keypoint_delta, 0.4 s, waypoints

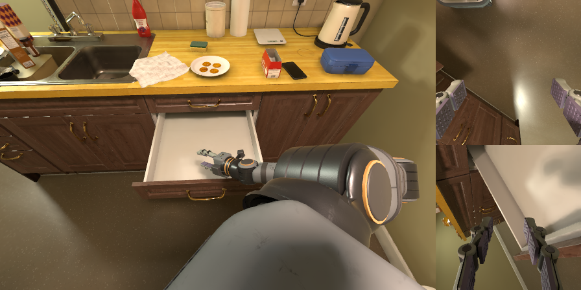R -57 614 410, -67 50 55, 24 85 -47, 43. L -486 316 -89, 0 100 0, -67 0 -74, 106. Camera 1409, 0 79 62, 100 0 0

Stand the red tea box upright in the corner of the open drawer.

R512489647463477463490503485 L500500500501499500501500500
